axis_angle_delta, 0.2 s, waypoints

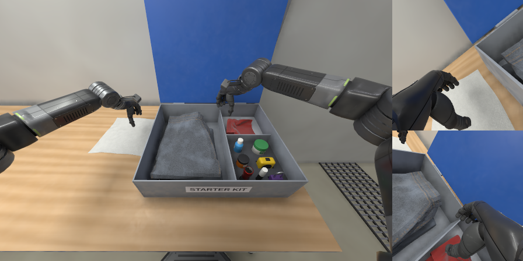R 639 -130 179, 0 0 -100, 90 44 0, 65, tips 15 7 125, 21 87 126, 4 87 125, -13 87 122, -27 89 109. L 657 309 108, 3 0 -100, -100 0 -3, 76, tips 15 -1 124, 21 -92 125, 4 -92 125, -13 -93 121, -27 -93 108. Base. Head 0 38. Camera 128 1 527, 72 0 -69, 0 -100 0

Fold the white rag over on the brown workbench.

right position: 0.1 4.6 0.1; rotation: 0.03 -0.02 -1.00 6.0; gripper: 7.2; thumb: 0.0 -0.4 0.0; index: 0.0 0.4 0.0; middle: 0.0 0.4 0.0; ring: 0.0 0.4 0.0; little: -0.1 0.3 -0.1
left position: 0.0 0.0 0.0; rotation: -0.83 -0.53 -0.17 0.1; gripper: 7.6; thumb: 0.0 0.0 0.0; index: 0.0 0.0 0.0; middle: 0.0 0.0 0.0; ring: 0.0 0.0 0.0; little: 0.0 0.0 0.0
base: 0.0 0.0 0.0
head: 0.1 0.0
